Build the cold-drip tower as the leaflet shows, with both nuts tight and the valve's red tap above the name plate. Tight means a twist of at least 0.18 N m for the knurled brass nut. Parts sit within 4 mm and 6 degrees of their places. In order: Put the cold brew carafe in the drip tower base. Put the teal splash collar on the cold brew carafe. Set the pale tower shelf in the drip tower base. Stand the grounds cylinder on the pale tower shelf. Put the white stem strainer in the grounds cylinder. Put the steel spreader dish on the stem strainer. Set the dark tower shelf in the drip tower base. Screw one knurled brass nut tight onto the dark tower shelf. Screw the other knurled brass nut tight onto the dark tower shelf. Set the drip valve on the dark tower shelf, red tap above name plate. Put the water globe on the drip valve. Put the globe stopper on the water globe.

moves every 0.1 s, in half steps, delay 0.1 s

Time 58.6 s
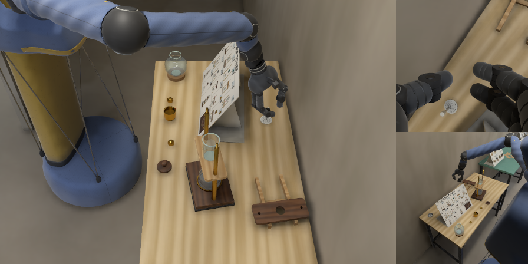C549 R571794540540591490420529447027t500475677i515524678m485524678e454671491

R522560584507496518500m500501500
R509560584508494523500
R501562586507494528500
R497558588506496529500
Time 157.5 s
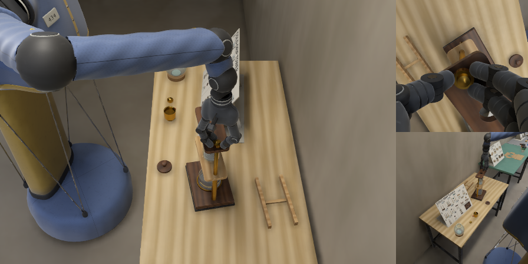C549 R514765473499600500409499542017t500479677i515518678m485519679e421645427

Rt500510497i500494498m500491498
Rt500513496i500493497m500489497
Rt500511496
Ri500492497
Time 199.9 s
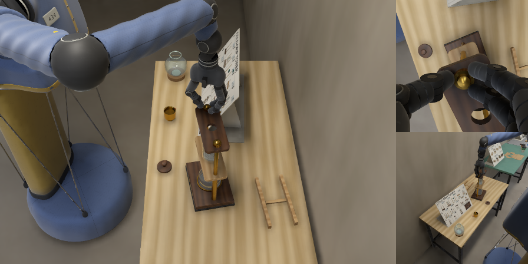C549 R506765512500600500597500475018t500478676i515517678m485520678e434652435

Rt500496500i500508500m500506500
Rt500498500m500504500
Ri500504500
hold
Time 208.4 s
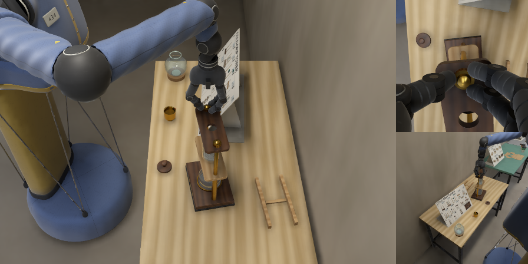C549 R506765512500600500600500494013t500481676i515516677m485517678e435658433

R498496503
hold
Rt500513495i500491497m500488496
Rt500506498i500496499m500495498
Rt500499500i500501500m500501500
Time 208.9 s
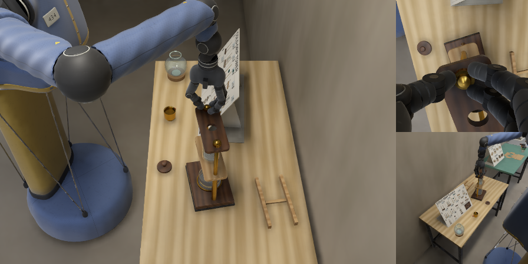C549 R506765512500600500599500483015t500480677i515517678m485518678e435658432

Rt500498500i500502500m500502500
Rt500497500i500503500m500503500
Rt500496500i500504500m500503500
Rt500495500i500505500m500505500
Ri500505500
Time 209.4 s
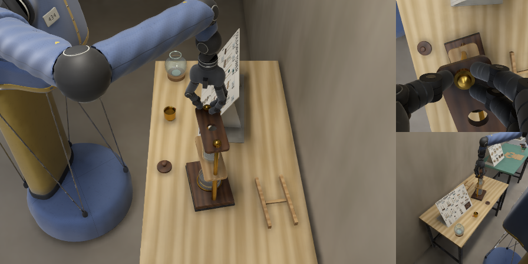C549 R506765512500600501599500483022t500477677i515520678m485521678e435658432

Rt500498500
Rm500501500
hold
R498498503498472499500
R499498502498432499500
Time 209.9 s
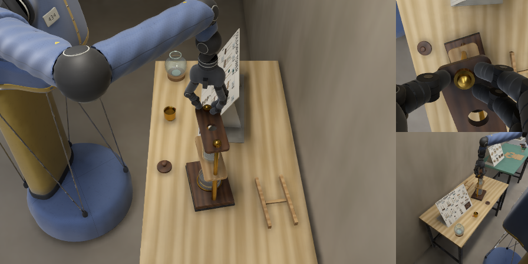C549 R506765512500600500599500486028t500474677i515525678m485525678e435658432

R497496500500412500500e496488502
R497496500500408500500
R499496502500406500500e498488503
R499498502500406500500
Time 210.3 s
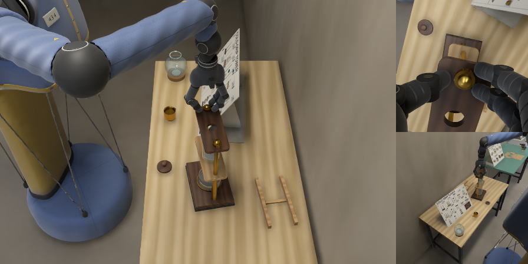C549 R505765512500600500591500542028t500474677i515525678m485525678e434656433

R500496503500406500500t500503500i500498500m500497500e496482505
R500496500500406500500t500505500i500496500m500494500
R502496501500406500500t500505500
R500498503500428500500t500505500i500496500m500494500e499492502
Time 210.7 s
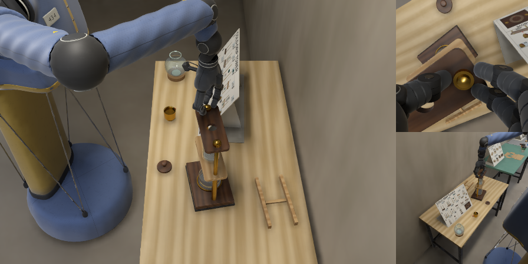C549 R506765512500600500532500595022t500477677i515522678m485521678e434651435

R499498502500466500500t500501500i500496501m500494500
R498496503i500496501m500499500
Ri500495500
Ri500494499
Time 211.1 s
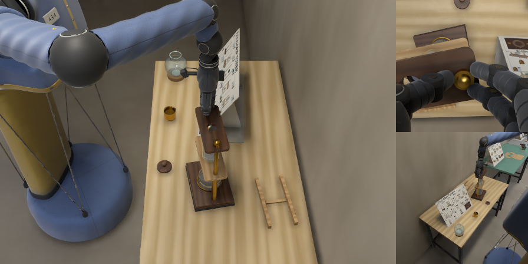C549 R506765512500600500508500600018t500478677i515519679m485518679e434650435

Ri500494499
R498498503500522500500t500505499i500497499m500496499
R498498503500560500500t500510496i500494497m500491497e500514493
R496498502500574500500t500513495i500493497m500489496
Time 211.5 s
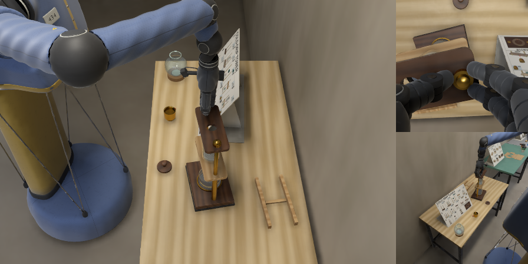C549 R506765512500600500521500598016t500478677i515515678m485518679e434651435

R498496503498546499500t500513495
Rt500513495i500494498m500486495
Rt500514494i500494497m500484494
Rt500515494i500494497m500483494
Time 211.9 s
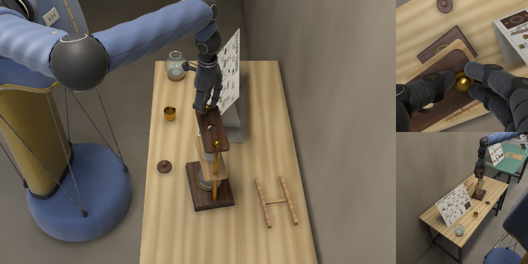C549 R505765512500600500548500588013t500480676i515512677m485519679e434652435

Rt500518492i500491496m500480492
Rt500520492i500490496m500479492
R502496501500512500500
R500496500500548500500
R499496502500572500500m500478491e500516493
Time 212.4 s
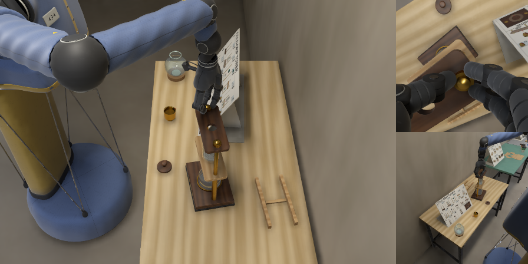C549 R505765512500600500555500584012t500481676i515511677m485520679e434653434

R500498500500550500500
R501498498500518500500
hold
R501498498i500493497m500476490
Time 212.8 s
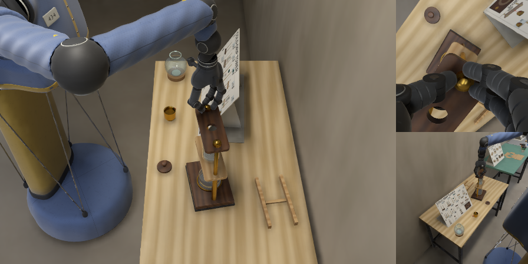C549 R505765512500600500577500564012t500481676i515511677m485521679e434654434

Rt500513495i500495498m500483494
Rt500504499i500499500m500495499
Rt500499500i500501500m500501500
Rt500498500i500502500m500502500
R501498498t500497500i500503500m500503500
Rt500496500i500506500m500504500
Rt500492500i500514500m500506499
Rt500495500i500516501
Ri500515500m500501499
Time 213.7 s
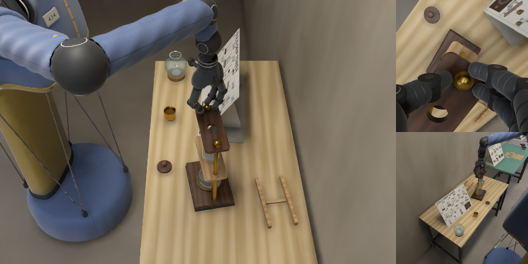C549 R506765512500600500577500564026t500474676i515520677m485526679e434654434

Ri500505501
Ri500499501m500498500
hold
Ri500497500
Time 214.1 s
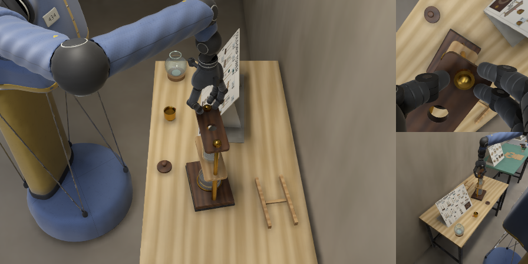C549 R506765512500600500577500564032t500473676i515528678m485527678e434654433

hold
hold
R499498502t500504500i500495500m500495500e499496502
R502500501e498486506
Rt500504500i500495500m500495500
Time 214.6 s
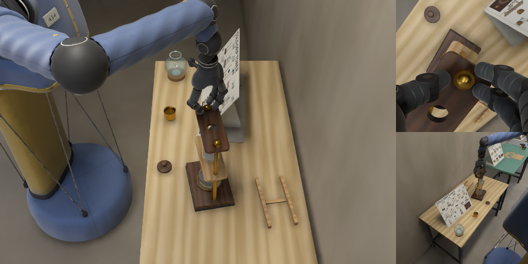C549 R506765512500600500577500564025t500476676i515523678m485523678e434652434

Rt500504500i500495500m500495500
Rt500504500i500495500m500495500
Rt500504500i500495500m500495500
Rt500499500i500495500m500495500
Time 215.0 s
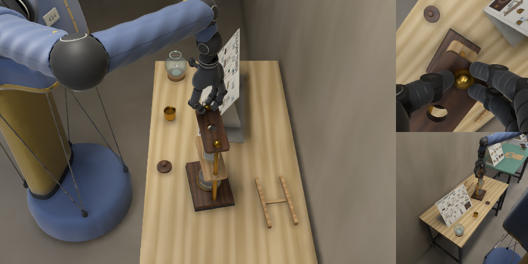C549 R506765512500600500577500564017t500479677i515518679m485518678e434652435

Rt500501500i500499500m500499500
Rt500509497i500493497m500493497
R496498502500506500500t500519492i500487494m500488494e500498500
R496498502500532500500t500525489i500481492m500482492e497474510
R498498503500554500500e498468516
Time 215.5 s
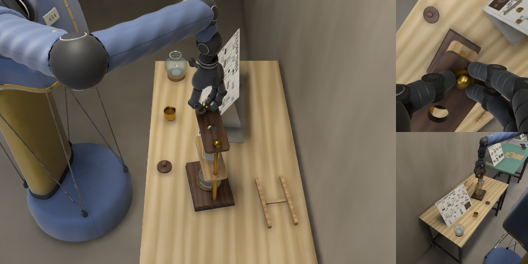C549 R506765512500600500580500560013t500481676i515517678m485516677e434651435

R498496503498540499500t500522490
hold
Ri500484493m500482493
hold
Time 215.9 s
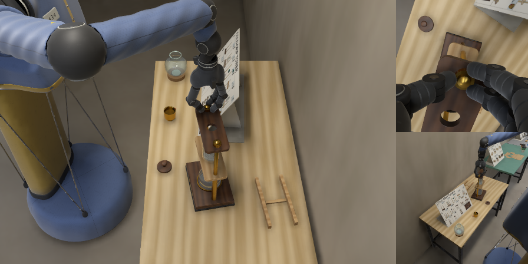C549 R506765512500600500591500540012t500481676i515515677m485517678e433647437

R499496502500508500500
R500496503500536500500e503508500
R499496504499562502500
R499496502500546500500
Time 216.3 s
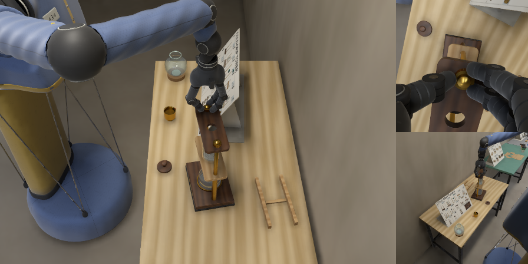C549 R506765512500600500597500524013t500481676i515515677m485517678e433647436

R500496500500518500500i500485494m500479492
R501496498500506500500
Ri500487494m500477491
hold
